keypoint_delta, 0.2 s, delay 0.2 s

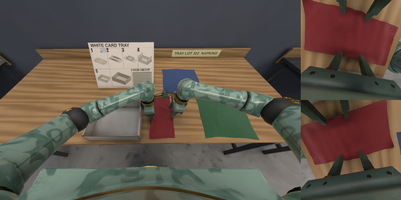R 126 530 297, -18 98 1, 3 -1 100, 50. L 11 532 283, 16 99 -2, 1 -2 -100, 50. Base. Head 0 54. Camera 570, 0 81 58, 100 0 0

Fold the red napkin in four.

R500501494500501500498501500 L500501505501500503503498503 B500500500
